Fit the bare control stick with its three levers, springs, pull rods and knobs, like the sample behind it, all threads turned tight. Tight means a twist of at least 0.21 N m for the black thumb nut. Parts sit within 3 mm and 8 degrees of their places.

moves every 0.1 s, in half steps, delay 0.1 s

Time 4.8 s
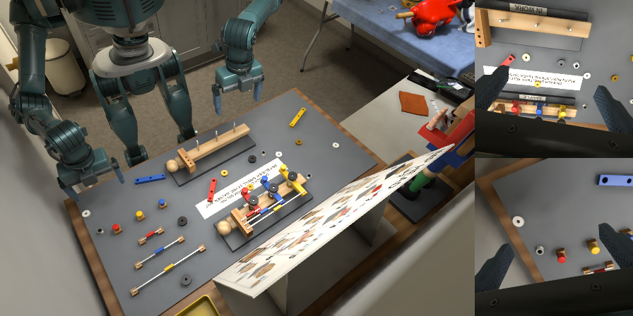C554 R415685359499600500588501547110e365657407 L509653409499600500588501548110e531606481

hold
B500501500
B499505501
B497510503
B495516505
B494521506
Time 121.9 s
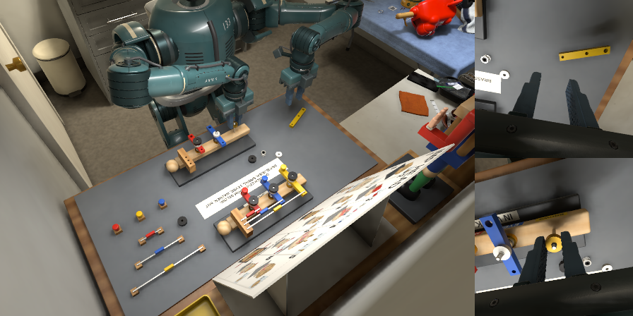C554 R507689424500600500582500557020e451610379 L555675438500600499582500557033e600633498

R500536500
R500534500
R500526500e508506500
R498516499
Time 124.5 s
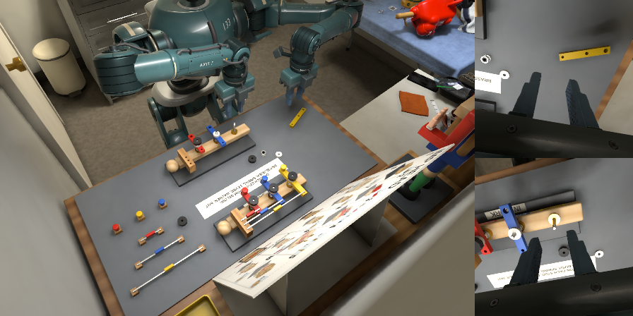C554 R506675424500600500582500557034e447604381 L555675438500600500582500557033e600633498

B475501500
L497498503500500500500 B473501500
B483501500
R502500499
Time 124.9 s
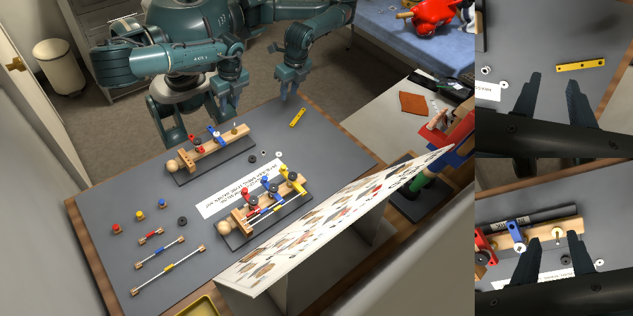C554 R502675431500600500582500557034e442604388 L550675446500600500582500557033e595633505

hold
hold
L499498504
hold
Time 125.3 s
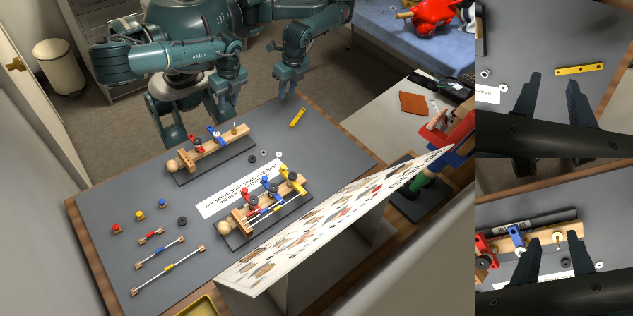C554 R502675432500600500582500557034e442604389 L550675446500600500582500557033e594633506

hold
hold
hold
R482502478500500500497 L489512480500500500496
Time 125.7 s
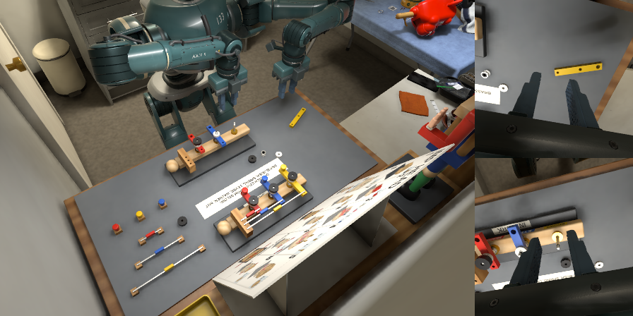C554 R501675432500600500582500557034e442604389 L550675447500600500582500557033e594633506

R462504453 L479526458
R445506433 L470538439
R437506425 L465546429
R434506420e397528488 L464548425
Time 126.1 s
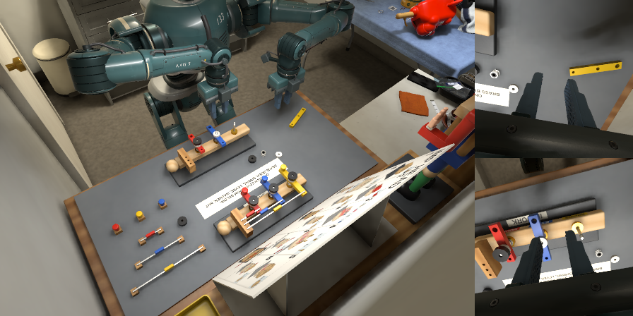C554 R493676421500600500582500557031e431607386 L546681437500600500582500557029e593635498

R432506419e397528496 L462548424
R434506420e401532502 L462548424
R432508419e404538507 L462548424
R433510417e411540513 L467548430
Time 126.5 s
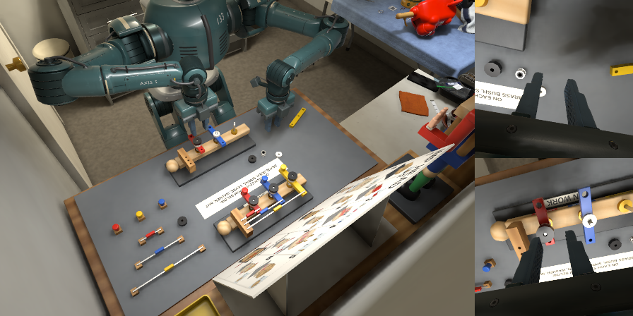C554 R479677404500600500582499557031e409614384 L538692421500600500582499557029e585639481

R432512419e417540519 L472546439
R434514420e425540521 L479540458
R434518420e435538522 L488534476
R436522420 L495520490
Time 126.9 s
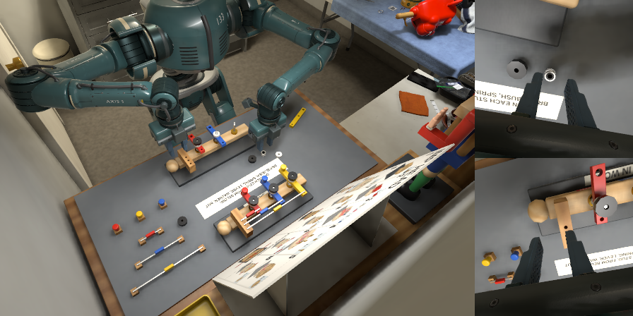C554 R464680387500600500582499557031e391622388 L532701409501600500582499557029e578644470

R436524422
R436524422
R434524420498498499500
R434524420
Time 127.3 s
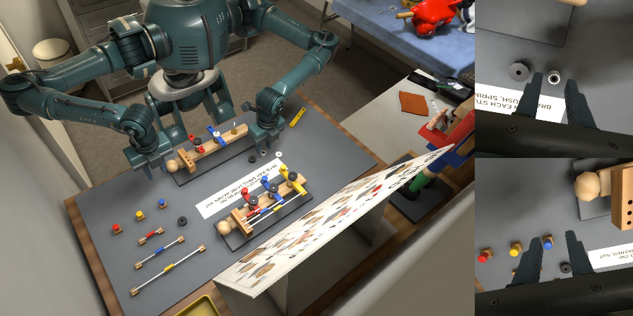C554 R452685372500600501582500557031e380630393 L532703409500600500582500557029e577645469

R436524422
R436524420
R436524420
R441526426
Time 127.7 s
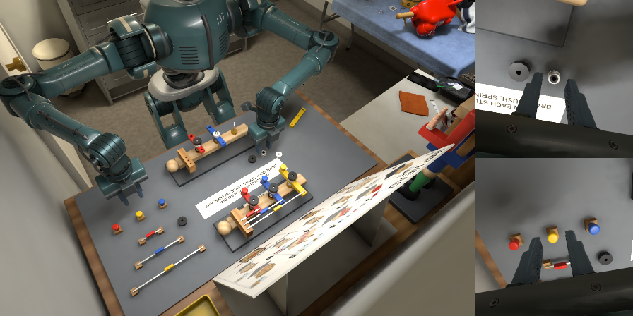C554 R436691353501600500582499557031e375635396 L532703409500600500582500557029e577645469

R447526434e502500499
R460528453e506498495
R478526470e506498495
R491518487
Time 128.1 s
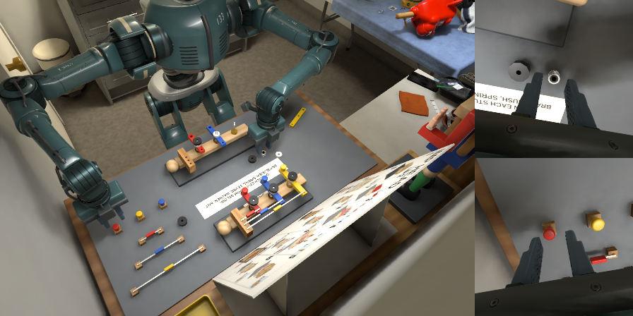C554 R425697341500600500582499557031e375636396 L532703409500600500582500557029e577645469

hold
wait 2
R500500500
R500502500 L500502500
R500512500 L500512500
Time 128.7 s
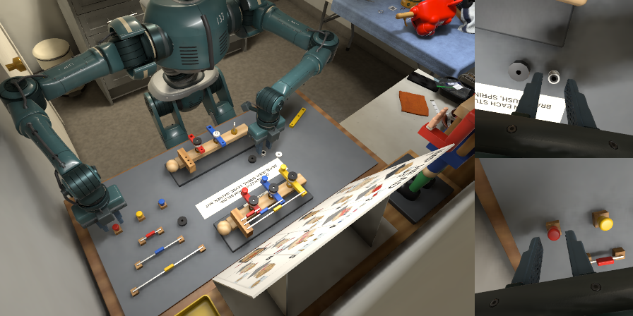C554 R425698340500600500582500557031e375636396 L532703409500600500582500557029e577645469

R499522502 L502522499
R499524502 L501526498
R500522500 L500524500
R502516501 L500518500
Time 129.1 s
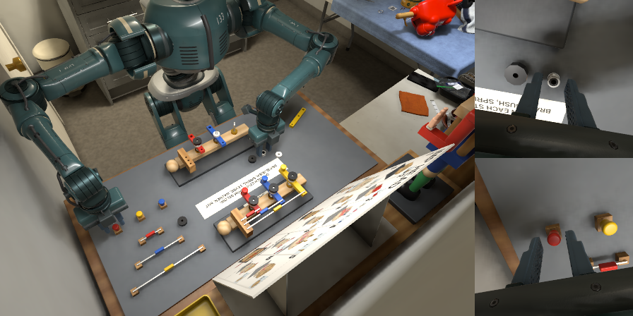C554 R425702340500600500582500557031e375636396 L532707409500600500582500557029e577647469

R500512500 L500512500
R500506500
hold
hold
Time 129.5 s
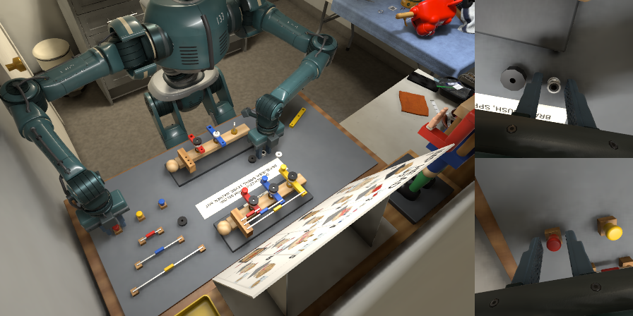C554 R425705340500600500582500557031e376637395 L532709409501600500582500557029e576648469

R500500500500500500469 L500502500499500502471
hold
hold
hold
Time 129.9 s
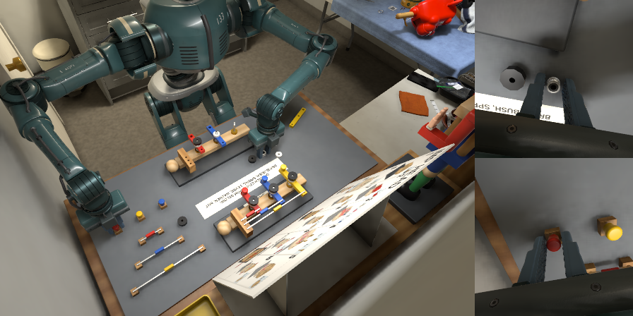C554 R425705340500600500582500557018e376637395 L532709409500600500582500557019e577648470

hold
hold
L500490500
L500470500
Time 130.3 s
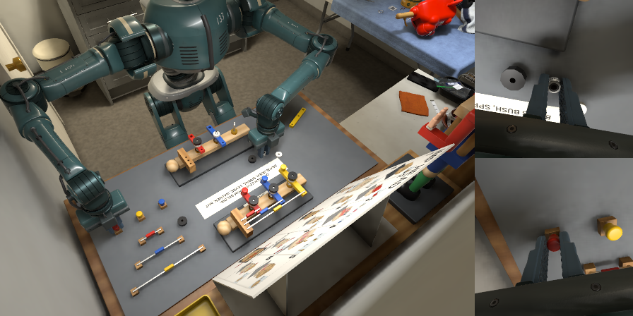C554 R425705340500600500582500557016e375637395 L532709409500600500582500557015e577648470

L498444501
L492422506501500498500
L483408509
L473406515
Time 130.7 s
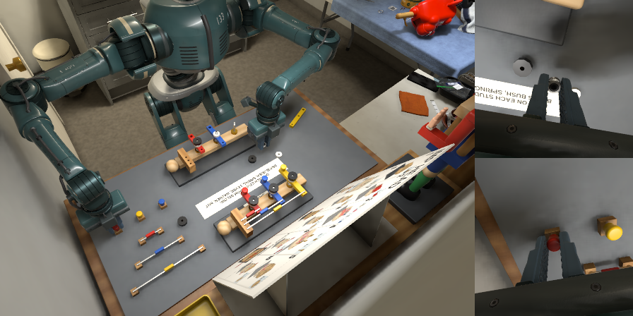C554 R425705340500600500582500557016e375637395 L531696409500600499582500557015e577643470

L460416523
L440434534
L430450539
L430462539
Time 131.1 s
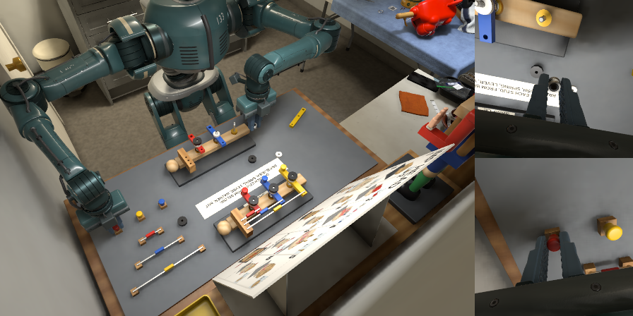C554 R425705340500600500582500557016e375637395 L523681414500600499582500557015e575634468

L440472532
L455480524
L473488515
hold
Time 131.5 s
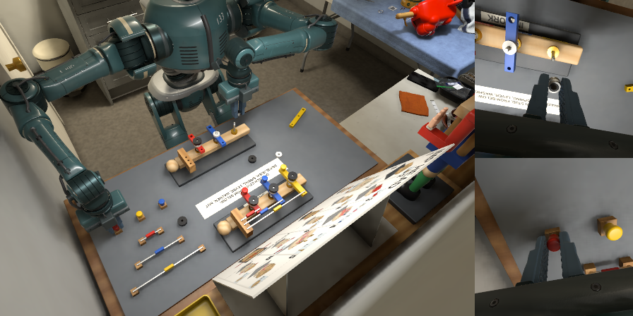C554 R425705340500600500582500557016e375637395 L509674421500600500582500557015e570630464

hold
hold
hold
L498510501
L494520505e500502500
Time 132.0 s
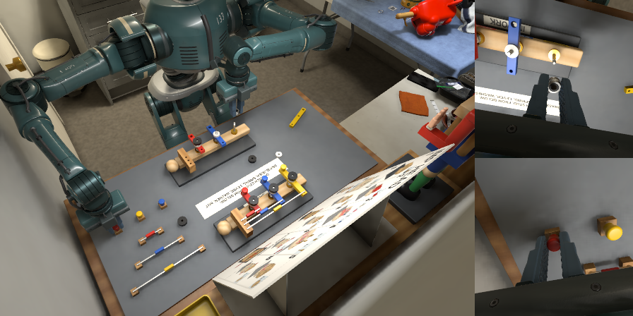C554 R425705340500600500582500557016e375637395 L508673422500600500582500557015e570629464

L494528507
L496532505
L497534503
L498534501
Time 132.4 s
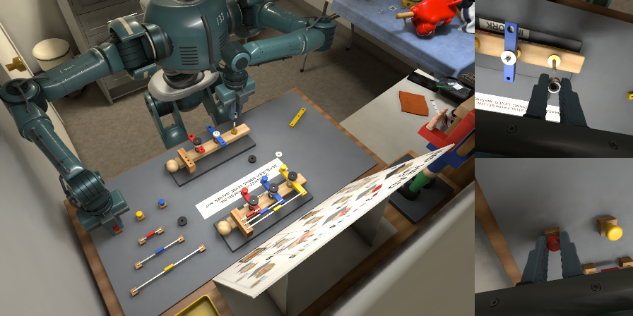C554 R425705340500600500582500557016e375637395 L507678423500600500582500557015e570631464

L499532502
L499530502
L500524500
L500520500
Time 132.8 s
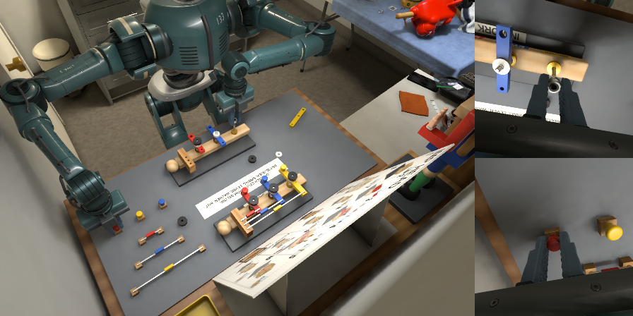C554 R425705340500600500582500557016e375637395 L507686423500600500582500557015e571635463

L500514500
L500508500
hold
hold
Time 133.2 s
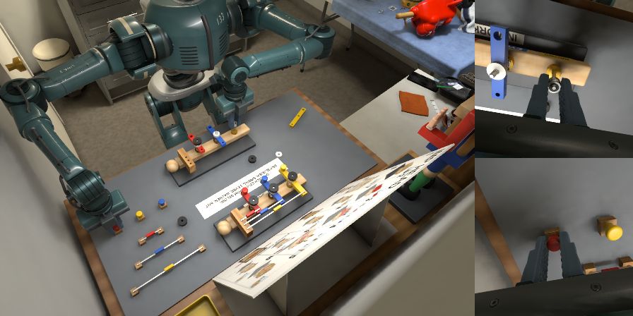C554 R425705340500600500582500557016e375637395 L507689423500600500582500557015e571637463

L500500500
hold
L500502500
L500512500
L500522500
L500526500
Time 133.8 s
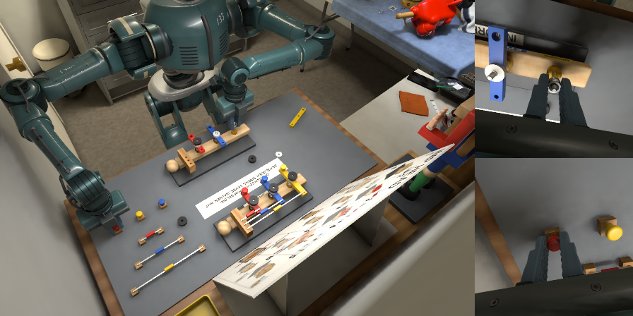C554 R425705340500600500582500557016e375637395 L507690423500600500582500557015e571637463

L500526500
L500520500
L500512500
L500506500
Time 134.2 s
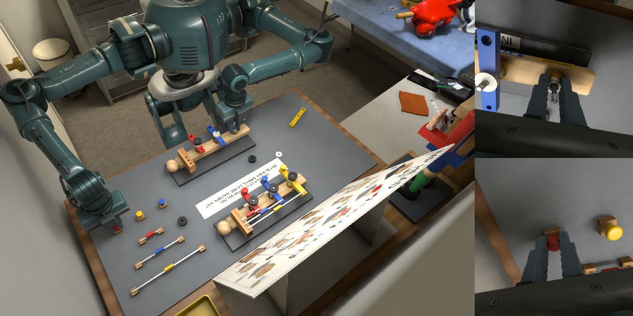C554 R425705340500600500582500557016e375637395 L507695423500600500582500557015e571640463

hold
hold
L500500500
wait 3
L500500500500500500514
hold
hold
